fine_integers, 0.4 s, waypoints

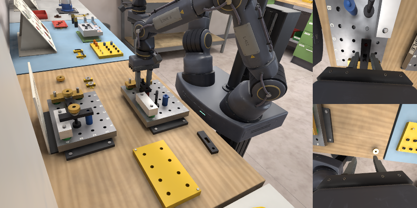R 285 -382 171, 0 0 -100, 22 -98 0, 51. L 380 -107 84, 0 0 -100, 100 0 0, 35. Base. Camera 733 600 540, -42 -70 -57, -88 46 8
28550,-38243,17070,-31224,-3460,15,5053,37981,-10665,8358,22213,22194,-66,3508,0,0,0

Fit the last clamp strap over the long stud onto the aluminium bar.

28538,-38248,17083,-31237,-3461,14,5053,37983,-10709,9954,22225,22216,119,4082,25,-11,-1
